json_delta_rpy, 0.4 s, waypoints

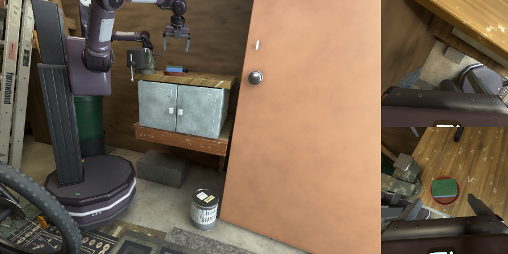R 477 -178 1045, 19 53 -82, 94 -34 0, 108. L 508 359 866, 14 -6 -99, -34 -94 1, 110. Camera 53 -1151 982, 46 82 -34, 88 -47 7

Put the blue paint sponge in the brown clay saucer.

{"done": true}
